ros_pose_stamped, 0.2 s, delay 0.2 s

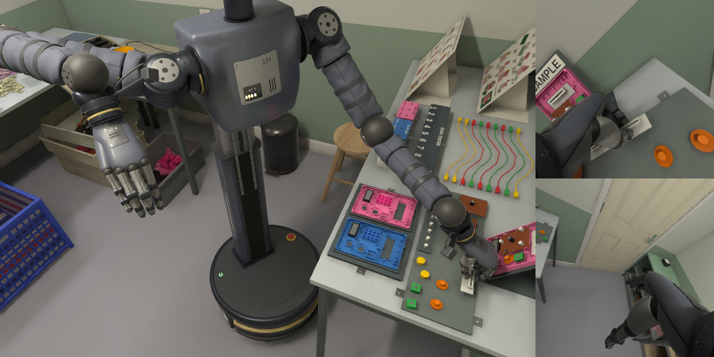R 331 -370 1266, 0 0 -100, 100 0 0, 96, tips 15 -12 123, 21 106 124, 4 106 125, -13 107 122, -28 104 102. L 683 284 846, 0 1 -100, -85 -53 -1, 1, tips 15 -36 125, 16 -59 126, 7 -44 70, -10 -41 62, -21 -40 56. Base. Camera 900 -399 1740, -65 33 -68, 51 86 -7
right_pose: {position: {x: 0.3310, y: -0.3704, z: 1.2656}, orientation: {x: -0.707, y: -0.707, z: 0.000, w: 0.001}}
right_gripper: {position: 0.0960}
right_thumb: {thumb_x: 0.0149, thumb_y: -0.0120, thumb_z: 0.1231}
right_index: {index_x: 0.0211, index_y: 0.1057, index_z: 0.1242}
right_middle: {middle_x: 0.0040, middle_y: 0.1063, middle_z: 0.1253}
right_ring: {ring_x: -0.0125, ring_y: 0.1067, ring_z: 0.1216}
right_little: {little_x: -0.0282, little_y: 0.1044, little_z: 0.1022}
left_pose: {position: {x: 0.6832, y: 0.2843, z: 0.8460}, orientation: {x: -0.876, y: 0.482, z: -0.001, w: 0.003}}
left_gripper: {position: 0.0006}
left_thumb: {thumb_x: 0.0151, thumb_y: -0.0359, thumb_z: 0.1247}
left_index: {index_x: 0.0156, index_y: -0.0593, index_z: 0.1255}
left_middle: {middle_x: 0.0066, middle_y: -0.0438, middle_z: 0.0697}
left_ring: {ring_x: -0.0098, ring_y: -0.0405, ring_z: 0.0620}
left_little: {little_x: -0.0212, little_y: -0.0400, little_z: 0.0559}
base: {forward: 0.0000, left: 0.0000, turn_left: 0.000}

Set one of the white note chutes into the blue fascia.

right_pose: {position: {x: 0.3306, y: -0.3700, z: 1.2657}, orientation: {x: -0.707, y: -0.707, z: 0.000, w: 0.000}}
left_pose: {position: {x: 0.6120, y: 0.2519, z: 0.8632}, orientation: {x: -0.876, y: 0.482, z: -0.003, w: 0.022}}
left_gripper: {position: 0.0003}
left_thumb: {thumb_x: 0.0159, thumb_y: -0.0415, thumb_z: 0.1228}
left_index: {index_x: 0.0166, index_y: -0.0539, index_z: 0.1236}
left_middle: {middle_x: 0.0066, middle_y: -0.0437, middle_z: 0.0682}
left_ring: {ring_x: -0.0098, ring_y: -0.0406, ring_z: 0.0618}
left_little: {little_x: -0.0210, little_y: -0.0404, little_z: 0.0553}
